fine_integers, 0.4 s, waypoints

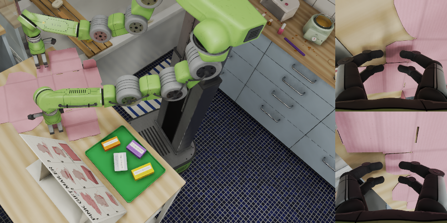R 531 -404 870, 1 14 -99, 17 98 14, 31, tips 18 -24 130, 18 23 131, -18 23 130, -18 -23 131. L 593 -56 872, -3 -14 -99, -17 -98 14, 31, tips 18 24 131, 18 -23 130, -18 -23 131, -18 23 131. Base. Camera 674 696 2157, -38 -38 -84, -85 50 15
53058,-40404,87045,2725,31220,2184,3093,1844,-2368,13046,1842,2325,13061,-1842,2299,13028,-1842,-2349,13105,59255,-5595,87161,29886,-2593,-261,3119,1842,2404,13096,1842,-2315,13042,-1842,-2339,13075,-1842,2324,13058,0,0,0

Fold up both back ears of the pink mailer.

52770,-40391,85917,2715,31148,2111,3082,1844,-2428,13055,1842,2336,13053,-1842,2316,13007,-1842,-2358,13097,58936,-5470,85950,29898,-2596,-175,3115,1842,2398,13096,1842,-2324,13034,-1842,-2348,13067,-1842,2319,13038,-4,0,0
